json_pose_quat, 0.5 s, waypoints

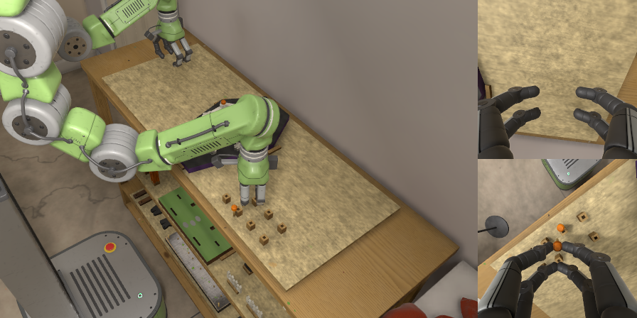R 397 -425 96, 0 0 -100, 57 82 0, 9, tips 18 -12 146, 18 13 146, -18 5 145, -18 -5 145. L 540 176 102, 1 0 -100, -14 99 0, 50, tips 18 33 132, 18 -33 132, -18 -33 132, -18 33 132. Base. Camera -20 -911 893, 42 55 -72, 80 -60 2
{"right": {"position": [0.397, -0.425, 0.096], "rotation": [0.002, 0.297, 0.955, -0.001], "gripper": 0.009, "thumb": [0.018, -0.012, 0.146], "index": [0.018, 0.013, 0.146], "middle": [-0.018, 0.005, 0.145], "ring": [-0.018, -0.005, 0.145]}, "left": {"position": [0.540, 0.176, 0.102], "rotation": [0.003, -0.069, 0.998, -0.001], "gripper": 0.050, "thumb": [0.018, 0.033, 0.132], "index": [0.018, -0.033, 0.132], "middle": [-0.018, -0.033, 0.132], "ring": [-0.018, 0.033, 0.132]}, "base": [0.000, 0.000, 0.000]}

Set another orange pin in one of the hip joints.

{"right": {"position": [0.445, -0.311, 0.106], "rotation": [0.002, 0.296, 0.955, -0.002], "gripper": 0.000, "thumb": [0.018, 0.002, 0.140], "index": [0.018, -0.008, 0.138], "middle": [-0.018, -0.012, 0.136], "ring": [-0.018, 0.011, 0.136]}, "left": {"position": [0.541, 0.176, 0.102], "rotation": [0.003, -0.069, 0.998, -0.002], "gripper": 0.049, "thumb": [0.018, 0.032, 0.132], "middle": [-0.018, -0.033, 0.131]}}
